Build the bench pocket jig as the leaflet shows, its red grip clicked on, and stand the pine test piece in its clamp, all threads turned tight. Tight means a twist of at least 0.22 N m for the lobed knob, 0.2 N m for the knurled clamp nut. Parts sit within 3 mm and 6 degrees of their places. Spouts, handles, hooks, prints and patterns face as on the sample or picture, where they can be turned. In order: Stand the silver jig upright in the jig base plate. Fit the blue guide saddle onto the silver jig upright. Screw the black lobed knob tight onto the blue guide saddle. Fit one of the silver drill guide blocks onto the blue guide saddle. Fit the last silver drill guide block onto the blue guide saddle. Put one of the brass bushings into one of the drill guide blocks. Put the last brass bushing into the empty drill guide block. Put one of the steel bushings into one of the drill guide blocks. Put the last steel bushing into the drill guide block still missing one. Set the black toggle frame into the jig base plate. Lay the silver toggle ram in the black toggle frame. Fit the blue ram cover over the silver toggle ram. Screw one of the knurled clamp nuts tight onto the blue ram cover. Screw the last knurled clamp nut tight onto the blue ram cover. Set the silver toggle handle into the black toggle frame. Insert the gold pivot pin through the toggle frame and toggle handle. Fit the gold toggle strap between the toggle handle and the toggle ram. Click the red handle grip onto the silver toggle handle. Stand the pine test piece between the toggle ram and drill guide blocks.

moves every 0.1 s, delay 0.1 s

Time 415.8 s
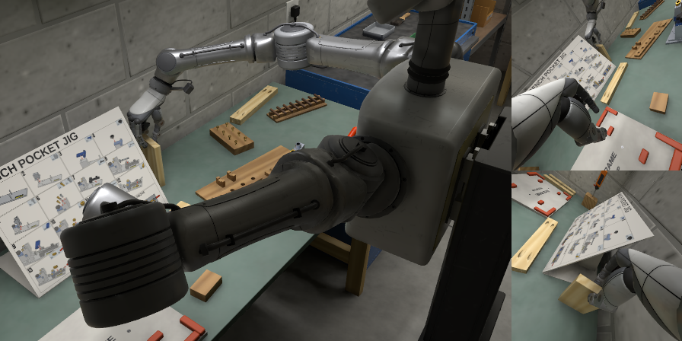C536 R422703569500600500421500438006t516535634i517566636m507547579r489544570e525633572 L435685439500600500537500407020t514474634i517424635m507453580r489457571e467590342

R502489500t502520493i503481493m500500497r500500497
R502483500t502520493m500500497r500500497
R503481499t502520493m500500497r500500497
R503484499t502519494m500500497r500501497
Rt502519494m500500497r500501497
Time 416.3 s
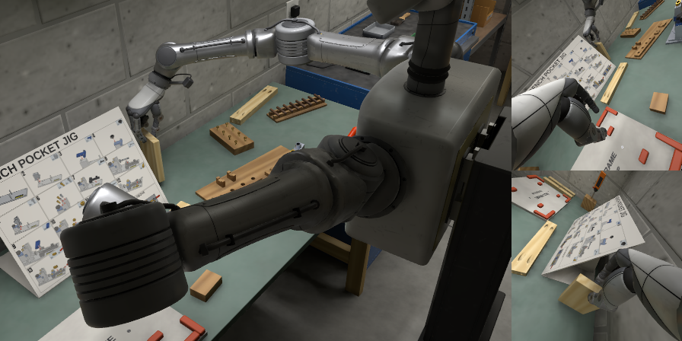C536 R422698569500600500421500438004t516536634i517565635m507547574r489544565e525630574 L435685439500600500537500407020t514474634i517424635m507453580r489457571e467590342

Rt502519494m500500497r500501497
R501499500t502519493m500500497r500501498
Rt502519493m500501497
Rt502519493r500501499
R507496502t501519494
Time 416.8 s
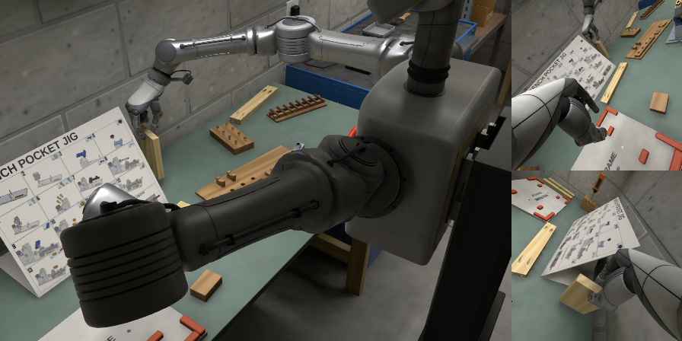C536 R422696569500600500421500438004t516536634i517565635m507547569r489546561e525630574 L435685439500600500537500407020t514474634i517424635m507453580r489457571e467590342

R515492507500499500500t501519494m500501499
R527487515t501519494
R540481524500498500500t502519493e535488530
R550476529499497500500t502519493e544484533
R556474530499497500500t501519493e548483532
